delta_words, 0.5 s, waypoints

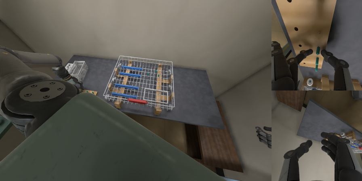R 617 469 63, -13 77 63, -91 16 -38, 25, tips 0 -22 145, 23 20 147, 0 21 146, -23 20 147. L -497 694 435, 21 97 -14, 20 10 97, 21, tips 0 21 145, 23 -100 131, 0 -18 146, -23 -101 130. Base. Camera 737, 0 85 53, 100 0 0

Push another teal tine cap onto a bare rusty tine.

R near 1 tipaway 0t500500500i500501500m500500500r500500500 L ccw 1 tipright 1 close 10t500494500i500498498m500505501r500499499 B500500500
